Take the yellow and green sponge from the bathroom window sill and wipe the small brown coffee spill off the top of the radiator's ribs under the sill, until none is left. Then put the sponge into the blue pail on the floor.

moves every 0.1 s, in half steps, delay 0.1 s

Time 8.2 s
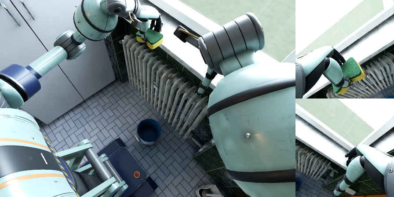C561 R546586316500600500576500565096t515488623i521606624m504606625r487607622e535553217 L504606383508599507425511435044t515486625i521427626m504428625r487432622e420614376

hold
R496500498 L497500496t499491500
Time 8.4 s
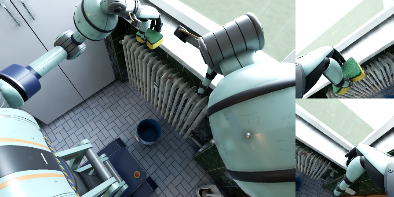C561 R546586316500600500576500565096t515488623i521606624m504606625r487607622e535553217 L504606383508599507425510435044t516487625i521427626m504428625r487432622e420614376

R496504498e501512519 L497504496t499490499i500504499m500502499e505506498
R496512498e501522519 L497512496t499489499i500505499e505514498
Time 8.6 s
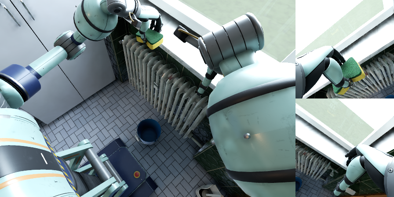C561 R546586316500600500576500565096t515488623i521606624m504606625r487607622e535553217 L504606383508599507425510435044t516486625i521427626m504428625r487432622e420614376

R497520496e503532520 L498520499t499490499m500502500e508522498
R499528497e504538518 L498526499t499492499i500504500e509530496
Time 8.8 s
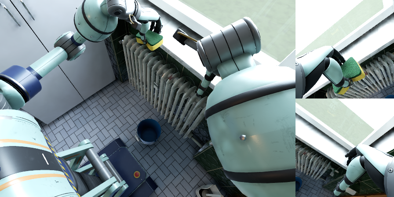C561 R546588316500600500576500565096t515488623i521606624m504606625r487607622e535554217 L504608383508599507425510435042t516485625i521428625m504428625r487432622e419615376

R499536497e504544518 L499534497i500503500e509538496
R496542498e503550520 L497540496t499493500e507544495
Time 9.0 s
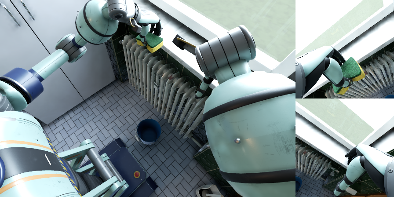C561 R546592316500600500576500565096t515488623i521606624m504606625r487607622e535557217 L504611383508599507425510435043t516485625i521427626m504428626r487432622e419618376

R496546498e504554518 L497546496e506548497
R496552498e504556518 L496552498t499494499i500503499e505552496
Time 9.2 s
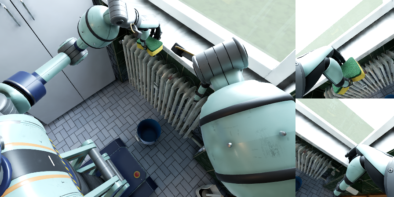C561 R546597316500600500576500565096t515488623i521606624m504606625r487607622e535561217 L504616383508599507425510435043t516486625i521427626m504428626r487432622e419622376

R498548499e504554518 L498550499e506550497
R499544497e504554518 L498544499e507548495
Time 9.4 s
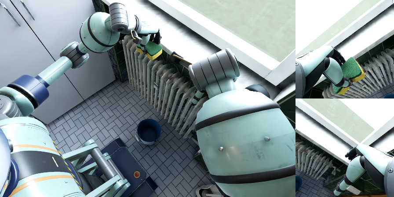C561 R546603316500600500576500565096t515488623i521606624m504606625r487607622e535566216 L504622383508599507425510435044t516487625i521427626m504428626r487432622e419628376

R497540496e504552518 L497540496i500502500m500501500e509544496
R496542498e504552518 L497540496t500490499i500504499m500502499e509544496
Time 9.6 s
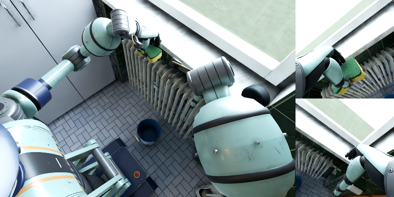C561 R546607316500600500576500565096t515488623i521606624m504606625r487607622e535571217 L504627383508599507425510435044t516487624i521427625m504428626r487432622e419633376

R496540498e504550518 L497540496t500488499e506544497
R498538499e502548517 L498538499i500505499e506542497
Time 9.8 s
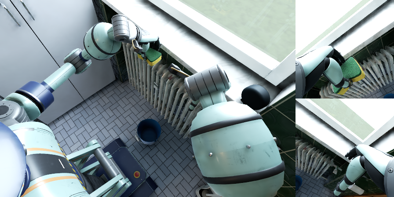C561 R546612316500600500576500565096t515488623i521606624m504606625r487607622e536576217 L504631383508599507425510435044t516487624i521427625m504429625r487432622e419637376

R496538498e502548517 L498536499e508542498
R496540498e502550517 L496538498e509544496
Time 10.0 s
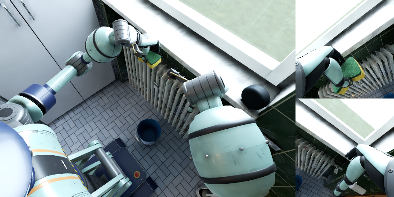C561 R546616316500600500576500565096t515488623i521606624m504606625r487607622e536580217 L504636383508599507425510435042t516485624i521428625m504429625r487432622e419641376

R496538498e502550517 L497538496t499491499e509544496
R499542497e504552518 L497542496t499492500e506546497
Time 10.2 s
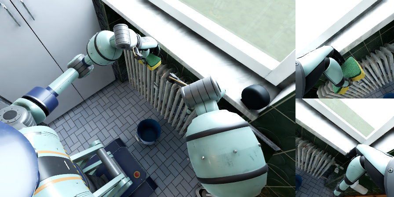C561 R546620316500600500576500565096t515488623i521606624m504606625r487607622e536584217 L504640383508599507425510435041t516485624i521428625m504429625r487432622e419646376

R499540497e505550516 L499540497i500503500e506544497
R496540498e505548516 L499540497t499493499e506544497
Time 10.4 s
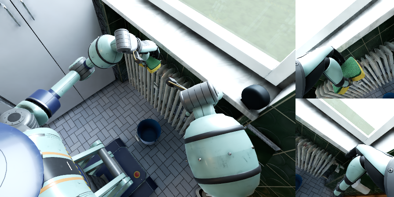C561 R546625316500600500576500565096t515488623i521606624m504606625r487607622e535589217 L504644383508599507425510435042t516485625i521428625m504429625r487432622e419650376

R496534498e502546517 L499534497e506540497
R496540498e502550517 L496540498t499493499m500501500e506544497
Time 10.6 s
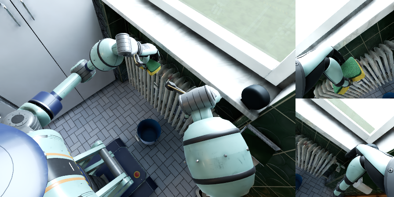C561 R546629316500600500576500565096t515488623i521606624m504606625r487607622e536593217 L504649383508599507425510435043t516485625i521427626m504429625r487432622e419655376

R498540499e502550517 L496540498e506546497
R498540499e502550517 L498540499t499493500i500503500e506544497
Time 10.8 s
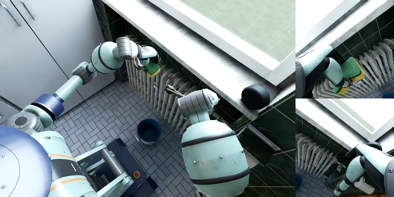C561 R546634316500600500576500565096t515488623i521606624m504606625r487607622e536598217 L504653383508599507425510435043t516486625i521427626m504429625r487432622e419659376

R496542498e503550515 L499540497e506544497
R497542496e503550515 L496540498e506546497
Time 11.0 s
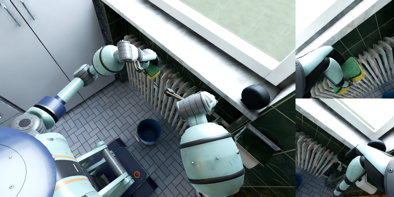C561 R546638316500600500576500565096t515488623i521606624m504606625r487607622e535602217 L504657383508599507425510435044t516486625i521427626m504428625r487432622e419663376

R497542496e503552515 L496542498t499493499e506546497
R498544499e503554515 L499544497i500503499e506548497
